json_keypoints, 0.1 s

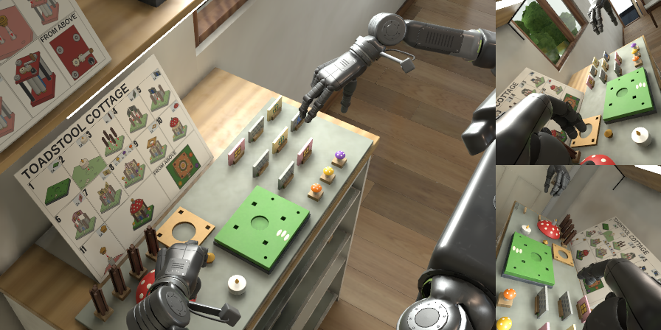R 431 -249 1036, 13 28 -95, 40 86 31, 96, tips 15 -12 123, 24 105 124, 6 106 125, -10 40 66, -21 39 60. L 432 253 1038, 13 -28 -95, -40 86 -31, 36, tips 15 -21 124, 24 -73 125, 6 -72 125, -10 -40 66, -21 -39 60. Base. Camera 40 686 2014, 35 -55 -76, -84 -54 0
{"right": {"points": [416.0, -283.1, 1150.1, 408.4, -299.0, 1018.0, 454.6, -199.0, 1054.2], "thumb": [15.1, -12.3, 123.0], "index": [23.7, 105.4, 124.3], "middle": [6.1, 106.3, 125.3], "ring": [-9.9, 40.1, 66.3], "little": [-21.1, 39.1, 60.0]}, "left": {"points": [415.4, 287.0, 1152.3, 420.3, 277.0, 1029.6, 442.9, 228.9, 1047.1], "thumb": [15.0, -21.5, 124.4], "index": [23.7, -72.8, 125.5], "middle": [5.9, -72.1, 125.3], "ring": [-9.9, -39.9, 65.6], "little": [-21.4, -39.1, 59.9]}, "base": [0.0, 0.0, 0.000]}

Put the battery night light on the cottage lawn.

{"right": {"points": [414.3, -282.9, 1150.8, 406.9, -298.9, 1018.7, 453.1, -198.8, 1054.9], "thumb": [14.9, -12.0, 123.1], "middle": [5.4, 106.3, 125.3], "ring": [-10.0, 40.3, 66.2], "little": [-21.4, 39.2, 60.2]}, "left": {"points": [412.7, 277.6, 1148.2, 416.0, 271.2, 1024.8, 442.4, 220.8, 1042.5], "thumb": [15.0, -18.5, 124.4], "index": [23.7, -75.8, 125.5], "middle": [5.9, -75.1, 125.3], "ring": [-9.9, -40.2, 66.3], "little": [-21.2, -39.1, 60.0]}, "base": [-0.1, 0.0, 0.000]}
